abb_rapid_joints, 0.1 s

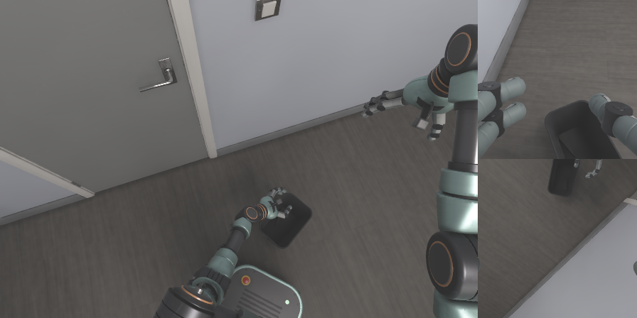R joints 106 -22 11 7 -115 -65, 623 6 1353, 0 0 -100, 0 100 0, 126, tips 0 -75 146, 12 74 147, -12 74 147. L joints 1 0 55 74 -28 -12, 514 128 715, 67 -46 -59, -63 -77 -11, 53, tips 0 35 145, 12 -34 146, -12 -34 146. Torso joints 822. Camera 201 199 1943, 30 14 -94, 44 -90 1
T_ROB_R: MoveAbsJ [105.8,-22.5,10.8,6.6,-115.2,-65.5], vmax, fine, tool0;
T_ROB_R: g_MoveTo 126.1;
T_ROB_R: Set_thumb [0.0,-74.9,145.6];
T_ROB_R: Set_index [11.5,73.6,146.7];
T_ROB_R: Set_middle [-11.5,73.6,146.7];
T_ROB_L: MoveAbsJ [1.4,-0.4,55.5,73.9,-28.1,-12.1], vmax, fine, tool0;
T_ROB_L: g_MoveTo 52.5;
T_ROB_L: Set_thumb [0.0,35.4,145.0];
T_ROB_L: Set_index [11.5,-34.2,146.3];
T_ROB_L: Set_middle [-11.5,-34.3,146.3];
Set_torso [822.3];

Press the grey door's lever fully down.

T_ROB_L: MoveAbsJ [-1.1,3.7,65.8,61.0,-30.6,0.7], vmax, fine, tool0;
T_ROB_L: g_MoveTo 56.2;
T_ROB_L: Set_thumb [0.0,36.4,145.1];
T_ROB_L: Set_index [11.5,-36.4,146.4];
T_ROB_L: Set_middle [-11.5,-36.5,146.3];
